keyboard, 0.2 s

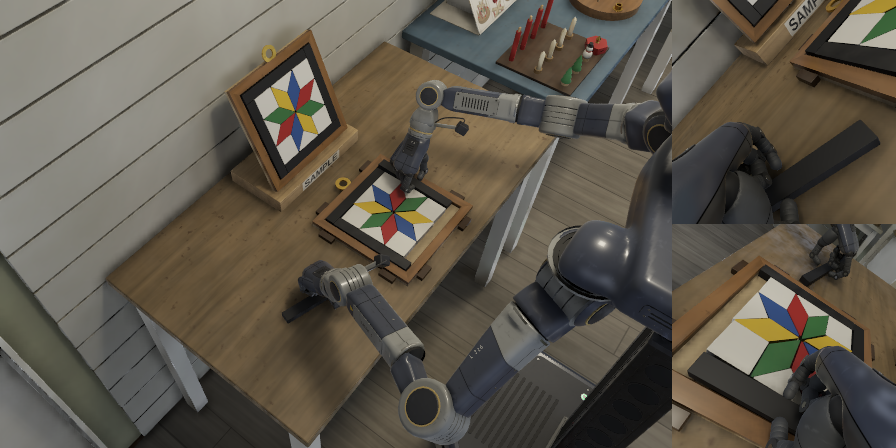R 197 1221 1030, 16 99 -2, -63 9 -78, 11, tips 17 28 107, 18 63 108, 6 45 65, -10 42 58, -22 41 52. L -30 1236 721, 0 100 0, 57 0 -82, 19, tips 16 -23 107, 17 -71 107, 6 -44 74, -10 -40 66, -21 -39 59. Base. Camera 1243, 0 80 60, 100 0 0

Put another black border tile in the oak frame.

R> k1 l1 x11
